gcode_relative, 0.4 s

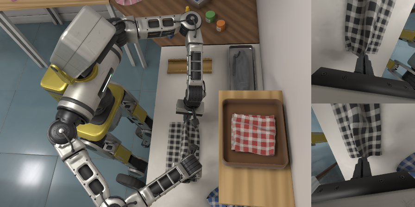R 415 -158 73, -23 1 -97, 94 24 -22, 2. L 353 86 73, -20 -12 -97, -94 -24 23, 2. Base. Camera 592 -376 1222, -30 38 -88, 92 34 -17

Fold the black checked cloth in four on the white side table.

T1 G91 G1 X-17.0 Y-4.4 Z-15.6 A-1.2 B5.2 C-0.1 S2.4
T2 G91 G1 X-16.1 Y-4.4 Z-15.6 A-1.5 B5.2 C0.0 S2.7
